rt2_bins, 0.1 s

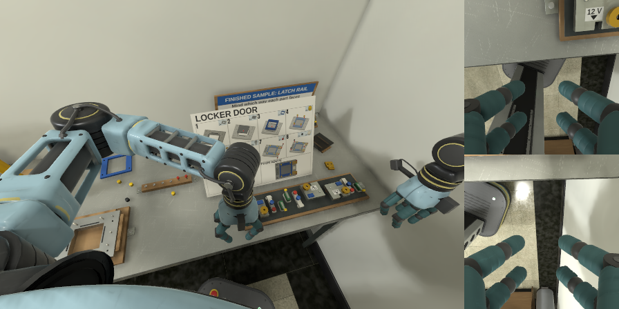R 411 -363 141, -16 -8 -98, 46 -89 -1, 32, tips 19 -24 131, 19 24 131, -19 23 131, -19 -24 131. L 269 40 141, -16 -6 -98, 37 -93 -1, 32, tips 19 24 131, 19 -24 131, -19 -24 131, -19 24 131. Base. Camera 128 18 615, 61 16 -77, 25 -97 0

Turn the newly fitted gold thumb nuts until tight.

1 128 128 128 128 128 128 182 128 128 128 128 128 128 128 128 128 128 128 128 128 128 128 128 128 128 183 128 128 128 128 128 128 128 128 128 128 128 128 128 128 128
